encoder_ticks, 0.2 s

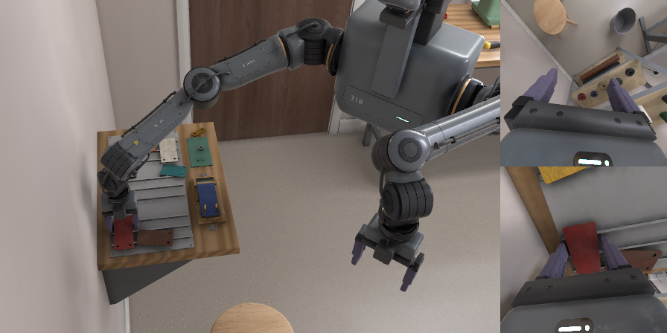R joints 80 35 -118 30 -64 24 49, 587 -510 19, 0 0 -100, -70 72 0, 64. L joints 135 14 -138 69 -77 52 132, 584 219 412, 0 0 -100, 0 100 0, 94. Torso joints 588. Base. Camera 1282 328 1331, -60 -37 -71, -56 83 5
2958,2441,706,2394,1316,2317,2607,64,3583,2209,482,2838,1172,2636,3554,94,588,0,0,2048

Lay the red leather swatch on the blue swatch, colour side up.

2958,2441,706,2394,1316,2317,2607,49,3583,2209,481,2837,1172,2636,3554,94,588,0,0,2048
